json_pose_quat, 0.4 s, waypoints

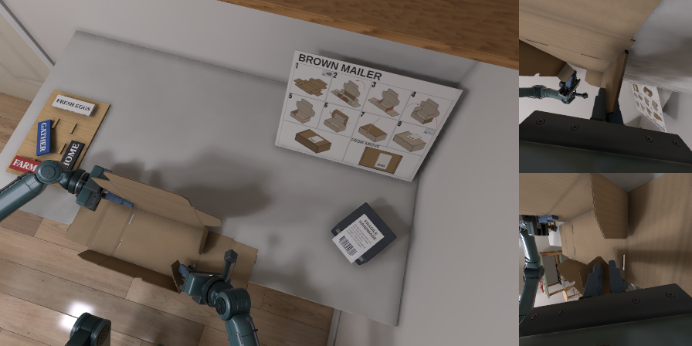R 471 -179 844, 15 73 -66, 24 -68 -69, 14. L 579 39 859, 5 -94 -33, 100 6 -2, 3. Base. Camera 451 -385 1792, 33 12 -93, 36 -93 0
{"right": {"position": [0.471, -0.179, 0.844], "rotation": [0.393, -0.908, -0.083, -0.119], "gripper": 0.014}, "left": {"position": [0.579, 0.039, 0.859], "rotation": [0.417, 0.554, 0.598, -0.402], "gripper": 0.003}, "base": [0.000, 0.000, 0.000]}

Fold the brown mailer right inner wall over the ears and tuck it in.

{"right": {"position": [0.491, -0.225, 0.840], "rotation": [0.399, -0.899, -0.099, -0.153]}, "left": {"position": [0.580, 0.040, 0.858], "rotation": [0.420, 0.554, 0.598, -0.400], "gripper": 0.000}}
